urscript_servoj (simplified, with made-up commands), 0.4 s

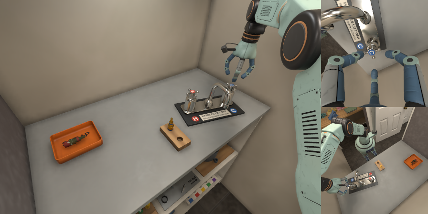R joints 46 34 55 8 84 15, 423 -423 158, 0 1 -100, 47 -88 -1, 58, tips 0 -37 146, 32 19 147, -32 18 147. Torso joints 166. Base. Camera 122 237 490, 60 -48 -64, -59 -80 5
servoj([0.8081, 0.5965, 0.9570, 0.1426, 1.4606, 0.2698])
rq_move(151)
set_thumb([0.000, -0.037, 0.146])
set_index([0.032, 0.019, 0.147])
set_middle([-0.032, 0.018, 0.147])
set_torso([0.166])
set_base([0.000, 0.000, 0.0000])

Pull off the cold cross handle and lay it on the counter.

servoj([0.8069, 0.5887, 1.0251, 0.1471, 1.3924, 0.2792])
rq_move(150)
set_thumb([0.000, -0.038, 0.147])
set_index([0.032, 0.018, 0.147])
set_middle([-0.032, 0.019, 0.147])
